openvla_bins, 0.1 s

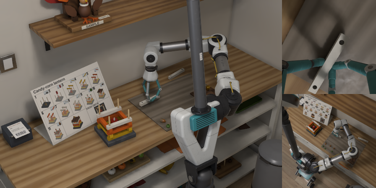R 52 32 2494, 0 82 57, 63 44 -64, 10, tips 0 -15 197, 4 9 195, -3 9 195. Base. Camera 1482, 0 -82 -57

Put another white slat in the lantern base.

123 121 113 128 113 116 85 128 128 128 128 128 128 128 128 128 128 128 128
